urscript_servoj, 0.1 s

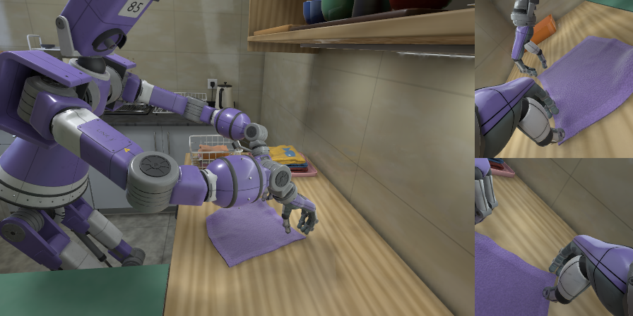R joints 89 32 -69 65 60 -48 11, 670 -169 37, -1 0 -100, 93 36 -1, 28, tips 15 25 125, 21 68 125, 4 69 125, -13 69 122. L joints 92 23 -77 64 91 -52 -38, 599 21 37, 0 0 -100, -36 93 0, 27, tips 15 -26 124, 21 -68 126, 4 -68 125, -12 -68 122. Torso joints 428. Base. Camera 451 -825 528, 6 92 -38, 100 -5 4
servoj([1.5481, 0.5629, -1.2106, 1.1286, 1.0550, -0.8450, 0.1949]) # right
rq_move(180) # right
set_thumb([0.015, 0.025, 0.125]) # right
set_index([0.021, 0.068, 0.125]) # right
set_middle([0.004, 0.069, 0.125]) # right
set_ring([-0.013, 0.069, 0.122]) # right
servoj([1.6104, 0.3976, -1.3414, 1.1216, 1.5810, -0.9084, -0.6578]) # left
rq_move(183) # left
set_thumb([0.015, -0.026, 0.124]) # left
set_index([0.021, -0.068, 0.126]) # left
set_middle([0.004, -0.068, 0.125]) # left
set_ring([-0.012, -0.068, 0.122]) # left
set_torso([0.428])
set_base([0.000, 0.000, 0.0000])

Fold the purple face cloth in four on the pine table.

servoj([1.5440, 0.5595, -1.2109, 1.1219, 1.0536, -0.8393, 0.1923]) # right
rq_move(179) # right
set_index([0.021, 0.069, 0.126]) # right
set_ring([-0.013, 0.068, 0.122]) # right
servoj([1.6052, 0.3947, -1.3405, 1.1149, 1.5809, -0.9050, -0.6642]) # left
set_thumb([0.015, -0.025, 0.124]) # left
set_middle([0.004, -0.069, 0.125]) # left
set_ring([-0.013, -0.069, 0.122]) # left
set_base([0.000, 0.000, -0.0004])
